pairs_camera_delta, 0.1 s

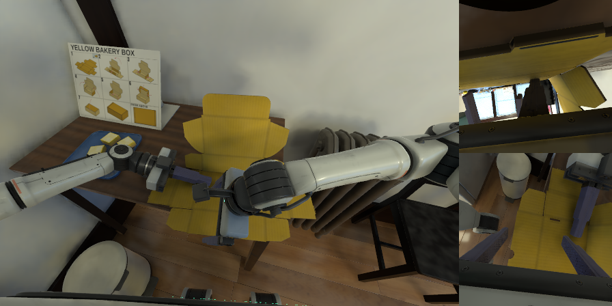R -48 162 458, -40 45 80, 8 -85 52, 120. L -72 90 547, 93 30 22, 9 -75 65, 0. Base. Head 3 49. Camera 1268, 0 -66 -75

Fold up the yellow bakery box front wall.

R: position x=-1 y=+7 z=+10 rotation rx=+0.0 ry=+0.2 rz=+0.2 | L: position x=-2 y=+10 z=+8 rotation rx=-0.3 ry=-1.4 rz=+1.1 grip=+1 | base forward=+0 left=+0 turn_left=+0.0 | head pan=+0.1 tilt=+0.0
